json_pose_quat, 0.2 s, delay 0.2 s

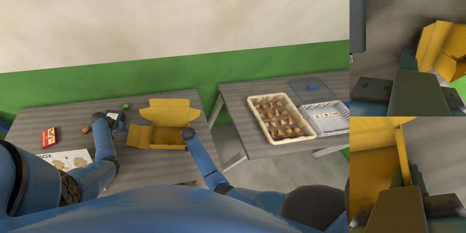R 502 -67 804, 44 -8 -90, 6 -99 11, 19. L 478 335 817, 6 -49 -87, 3 -87 49, 0. Base. Camera 97 5 1668, 53 3 -85, 6 -100 0
{"right": {"position": [0.502, -0.067, 0.804], "rotation": [0.050, 0.973, 0.040, 0.223], "gripper": 0.019}, "left": {"position": [0.478, 0.335, 0.817], "rotation": [0.252, 0.967, 0.025, 0.027], "gripper": 0.000}, "base": [0.000, 0.000, 0.000]}

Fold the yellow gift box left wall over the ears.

{"right": {"position": [0.503, -0.067, 0.795], "rotation": [0.052, 0.970, 0.043, 0.234], "gripper": 0.017}, "left": {"position": [0.478, 0.308, 0.801], "rotation": [0.279, 0.960, 0.016, 0.000]}, "base": [0.000, 0.000, 0.002]}
